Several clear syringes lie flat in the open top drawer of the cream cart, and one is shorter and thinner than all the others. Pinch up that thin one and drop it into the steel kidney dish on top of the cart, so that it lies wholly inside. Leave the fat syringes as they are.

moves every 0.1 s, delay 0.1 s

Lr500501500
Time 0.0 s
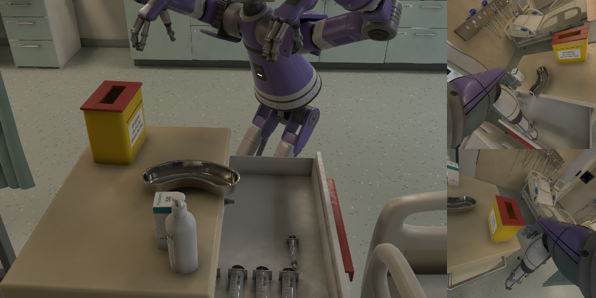C533 R445608575501600500424501435096t515488623i521606624m504606625r487607622e427587652 L532591510500600500576500565096t515512623i521394624m504394625r487393622e603587553

L501503499t500494501i500506501m500506500r500506500
L502509497499501500500t500489501i500511501m500512500r500512500
L505519493499503499500t500488501i500512501m500512500r500512500
L508529489498505499500t500487500i500512500m500512500r500512500
L509538485497506499500t500488500i500511500m500512500r500512500
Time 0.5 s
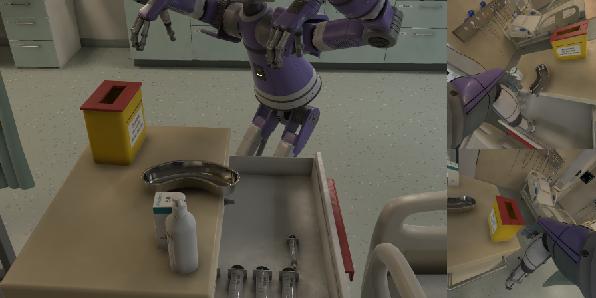C533 R445608575501600500424501435096t515488623i521606624m504606625r487607622e427587652 L533597507501600499578500563079t515500624i521407626m504406625r488406622e604592551

L510545480497507498500t500488500i500511500m500512500r500512500
L509547476497507498500t500488500i500511500m500512500r500512500
L507547473496507498500t500496500i500502500m500501500r500505500
L506546471496507497500t501485498i500508499m500503499r500504500
L506545468496507497500t500499500i500503500m500504500r500502500
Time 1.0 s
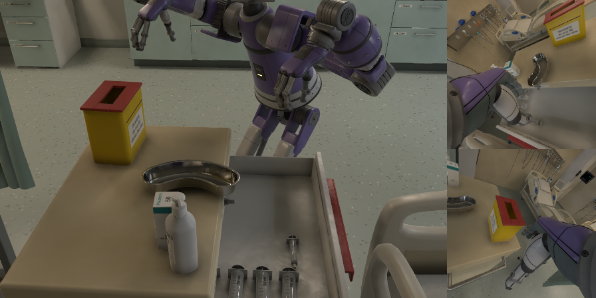C533 R445608575501600500424501435096t515488623i521606624m504606625r487607622e427587652 L538622495502600492585502552049t515485624i521421626m504420625r488422622e600623542

L504543465496507498500t500497500i500504500m500503500
L503541463496508498500t501487497i500509498m500506499e497510500
L501541462496508497500t500501500i500500499m500501500e497504499
L501540463496507498500i500497501
L500542465496507498500
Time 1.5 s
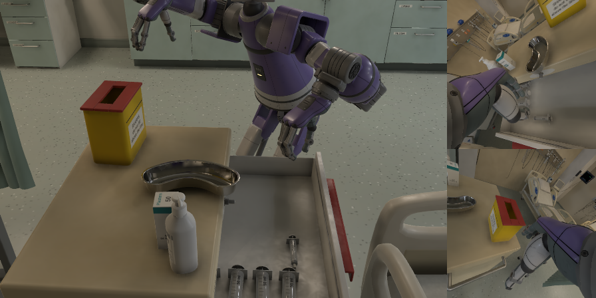C533 R445608575501600500424501435096t515488623i521606624m504606625r487607622e427587652 L540645475505599485592501539034t516475623i521428624m504425625r488424622e596635541

L500544468496507498500
L499547473495507499500
L499549478495507499500
L500551483496507498500
L500552486497506498500
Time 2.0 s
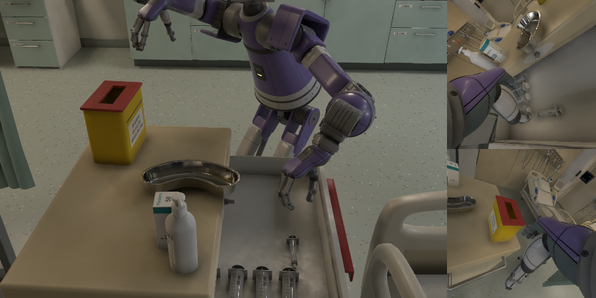C533 R445608575501600500424501435096t515488623i521606624m504606625r487607622e427587652 L540670460505597477597501526042t515481624i521424626m504425625r488424622e588642539

L500549490498503499500
L500543494
L501535497499500500500
L500529499
L500520499
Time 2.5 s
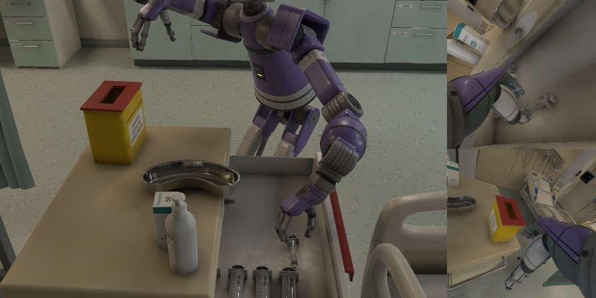C533 R445608575501600500424501435096t515488623i521606624m504606625r487607622e427587652 L540694456505597475598500521042t515481624i521424626m504425625r488424622e582650540

L500512499
L500506500
hold
hold
hold
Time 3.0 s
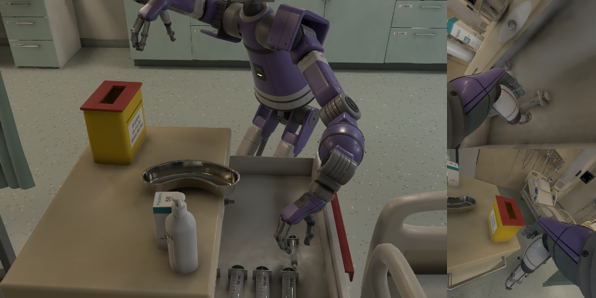C533 R445608575501600500424501435096t515488623i521606624m504606625r487607622e427587652 L540699456505597475598500522042t515481624i521424626m504425625r488424622e580653541

L499501500
L498502501500501500500
L498504501
L498504501
L498504501
L499505501
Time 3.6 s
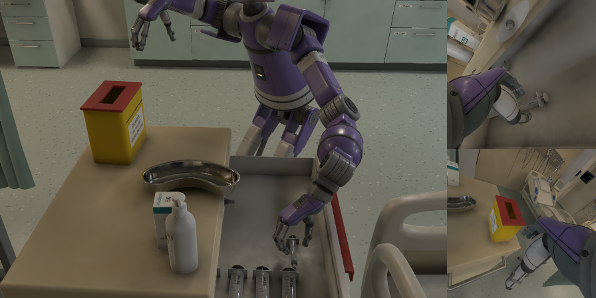C533 R445608575501600500424501435096t515488623i521606624m504606625r487607622e427587652 L539701456505597475598500521042t515481624i521424626m504425625r488424622e580653541

L500505500
L500505500
L499504500
L500505500
L500505500
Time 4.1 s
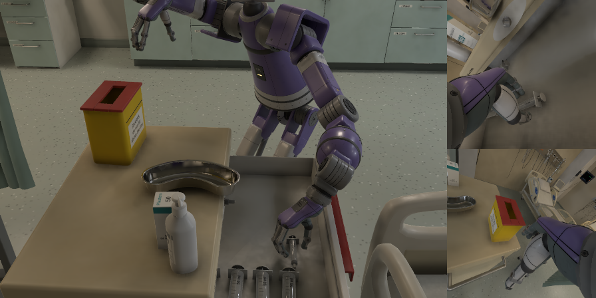C533 R445608575501600500424501435096t515488623i521606624m504606625r487607622e427587652 L539703457505597475598500521042t515481624i521424626m504425625r488424622e579654541

L500505500
L500505500
L500505500
L500500500i500500499
hold
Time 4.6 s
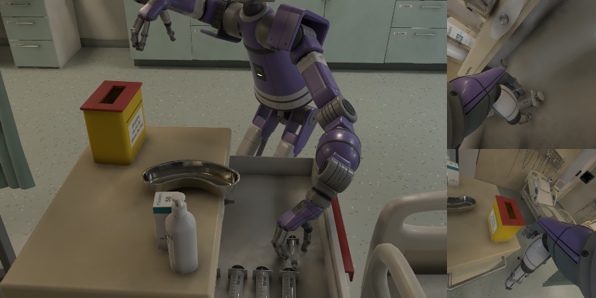C533 R445608575501600500424501435096t515488623i521606624m504606625r487607622e427587652 L539705457505597474598501521041t515481624i521425626m504425625r488424622e578655541

hold
hold
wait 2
Lt500499500m500501500r500501500
Lt500494500i500506500m500506500r500507500
Lt500489500i500511500m500512500r500512500
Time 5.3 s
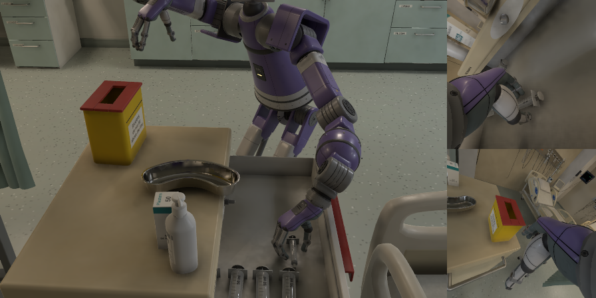C533 R445608575501600500424501435096t515488623i521606624m504606625r487607622e427587652 L539705456505597475598500521041t515481624i521425625m504425625r488424622e578655541

Lt500489500i500511500m500512500r500512500
Lt500490500i500511500m500512500r500512500
Lt500492500i500504500m500505500r500506500
Lt500497500i500504500m500504500r500504500
Lt500500499i500501500m500502499r500504500
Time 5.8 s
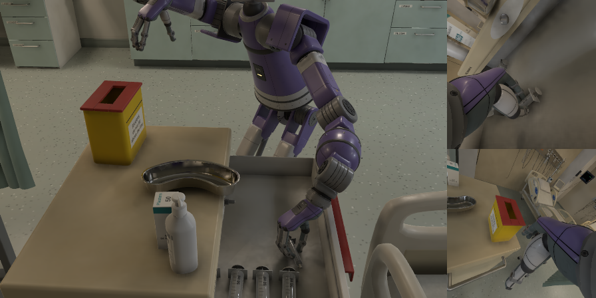C533 R445608575501600500424501435096t515488623i521606624m504606625r487607622e427587652 L539705456505597475598500521013t516468625i521439625m504439626r488441622e578655541

Lt500495498i500504499m500504498
Lt501488496i500506498m500504498
Lt501486496m500504498
L500497500i500507498m500505498r500501500
L499493501t500488496
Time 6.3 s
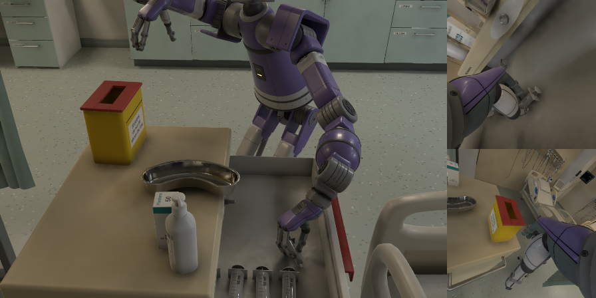C533 R445608575501600500424501435096t515488623i521606624m504606625r487607622e427587652 L539705456505597475598500521011t516466624i521440625m504440625r488444622e578655541

L498484501r500501500
L497475502
L495465502500498501500
L494457503501494502500
L493450503502489503500
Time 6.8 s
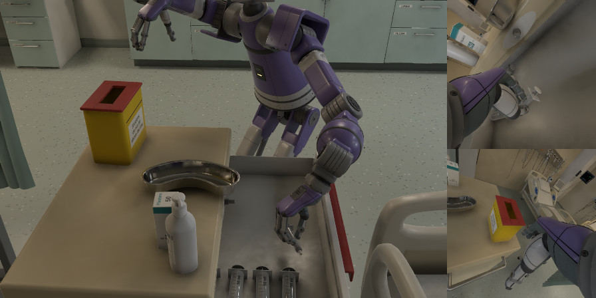C533 R445608575501600500424501435096t515488623i521606624m504606625r487607622e427587652 L537692457505597475597501523011t516466624i522440625m503440625r488445622e582652541

L492446504502485504500
L490447505502483504500
L487446506502482504500
L482448508502482505500
L479451510503482505500
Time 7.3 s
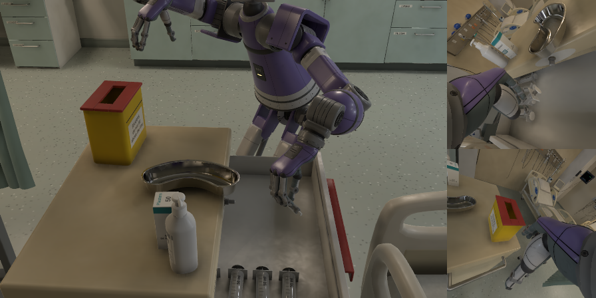C533 R445608575501600500424501435096t515488623i521606624m504606625r487607622e427587652 L531663460505598480586506551011t516466624i522440625m503440625r488445622e586644539

L474456512503482505500
L468460515502483505500
L461469519502483505500
L456477521502482505500
L453487523502482504500
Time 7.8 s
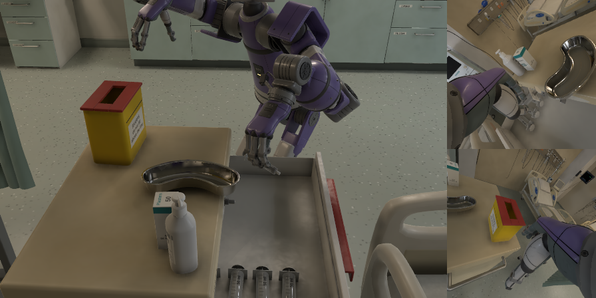C533 R445608575501600500424501435096t515488623i521606624m504606625r487607622e427587652 L514642469502599485564510576011t516466624i522440625m503440625r488445622e576639534

L452495524502482504500
L451502524502483505500
L452507523502483505500i499508497m501506498
L459512520502486504500
L465517518502489503500
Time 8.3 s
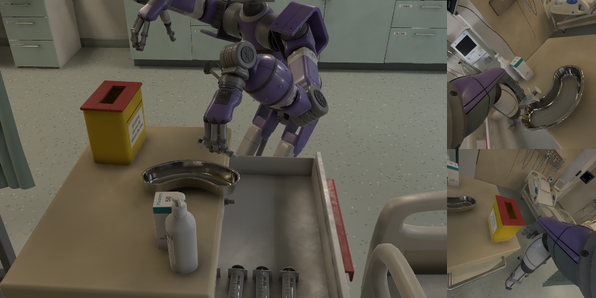C533 R445608575501600500424501435096t515488623i521606624m504606625r487607622e427587652 L488641481498599489535511593011t516466624i521440625m504441625r488445622e554642532

L475520512501493501500
L485521507
L493517504
L497511502500500501500
L499506501
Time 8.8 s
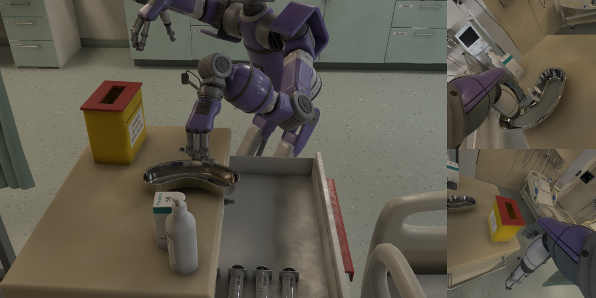C533 R445608575501600500424501435096t515488623i521606624m504606625r487607622e427587652 L478651486498599490526510596011t516466624i521441625m504441626r488445622e545647535

L500502500
hold
hold
L500503499
L500507498
L500512498
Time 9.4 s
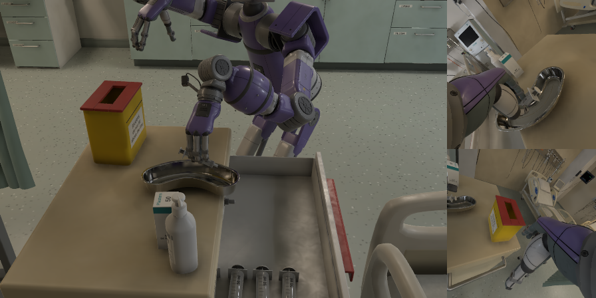C533 R445608575501600500424501435096t515488623i521606624m504606625r487607622e427587652 L478652486497599490526510596011t516466624i521441625m504441626r488445622e545648535

L499515498
L499515499
L500513500
L500508500
L500505499t499489497
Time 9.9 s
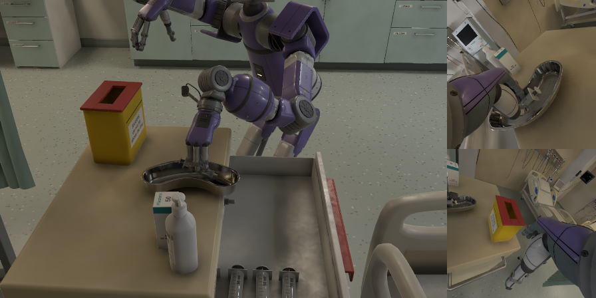C533 R445608575501600500424501435096t515488623i521606624m504606625r487607622e427587652 L477659485497599490526510596011t516466624i521441625m504441626r488445622e547652537

hold
hold
hold
Lt500494498i500503499m500503499
Lt501500500i500499500m500501500
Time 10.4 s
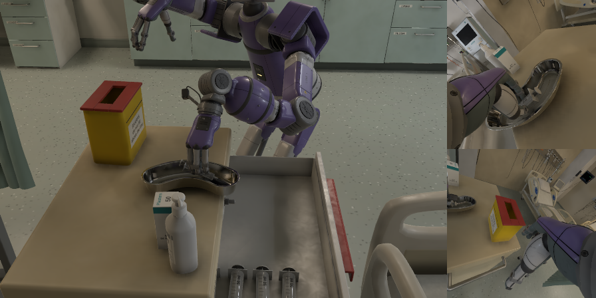C533 R445608575501600500424501435096t515488623i521606624m504606625r487607622e427587652 L477661485497599490526510596011t515467624i521441625m504441626r488445622e547652537

Lt500501500m500499500r500499500
Lt500501500i500498500m500498500r500498500
Lt499502500i500498500m500497500r500497500
Lt500503500i500497500m500497500r500496500
Lm500495500r500495500
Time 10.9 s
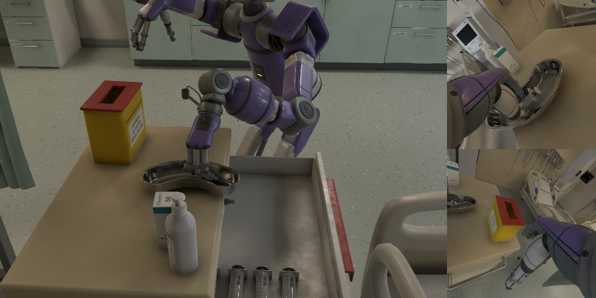C533 R445608575501600500424501435096t515488623i521606624m504606625r487607622e427587652 L477661485497599490526510596016t515469624i521438625m504438626r488444622e547652537

Li500498500r500491500
Lt500501500i500498500m500498499
hold
L500498501
L500493501
